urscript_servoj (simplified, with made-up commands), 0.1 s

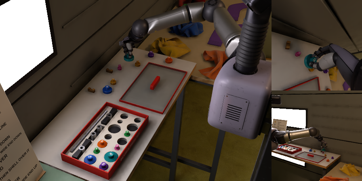R joints 112 52 54 89 65 64 -95, 592 -305 79, 0 0 -100, 77 -64 0, 14, tips 13 24 104, 20 50 105, 5 51 105, -8 35 49. Torso joints 809. Base. Camera -40 882 914, 35 -71 -61, -89 -45 0
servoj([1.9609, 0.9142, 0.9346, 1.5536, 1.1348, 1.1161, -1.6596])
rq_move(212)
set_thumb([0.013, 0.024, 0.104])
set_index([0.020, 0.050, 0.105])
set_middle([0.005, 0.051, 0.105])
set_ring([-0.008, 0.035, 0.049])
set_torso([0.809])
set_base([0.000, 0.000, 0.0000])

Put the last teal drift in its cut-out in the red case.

servoj([1.9723, 0.8567, 0.9566, 1.7235, 1.1072, 1.2342, -1.4690])
rq_move(253)
set_thumb([0.013, 0.031, 0.103])
set_index([0.020, 0.047, 0.104])
set_middle([0.005, 0.046, 0.104])
set_base([0.000, 0.000, 0.0001])
